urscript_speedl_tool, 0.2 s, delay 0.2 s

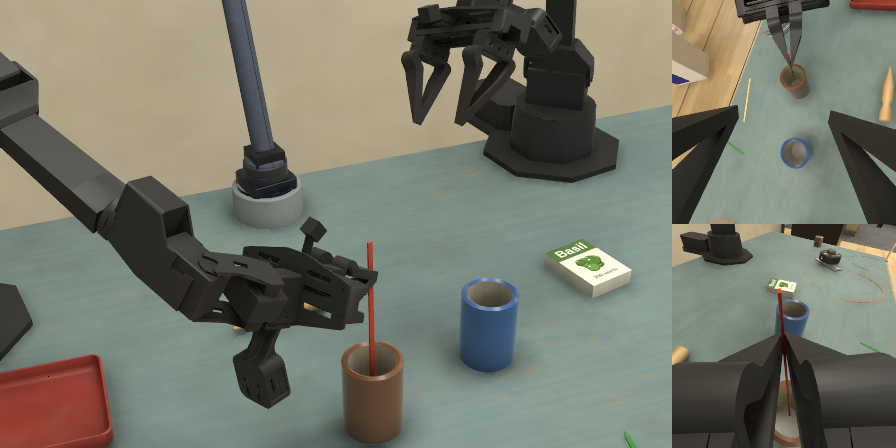R 16 561 814, 70 39 59, 69 -16 -71, 1. L 96 431 918, -29 78 -55, -55 34 76, 66. Camera 734, -1 52 85, 100 3 0

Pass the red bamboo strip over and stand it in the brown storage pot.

speedl(in_tool([-0.073, -0.006, 0.021, 0.00, 0.02, 0.02]), a=5) # right
rq_move(255) # right
speedl(in_tool([0.000, 0.000, 0.000, 0.00, 0.00, 0.00]), a=5) # left
rq_move(1) # left
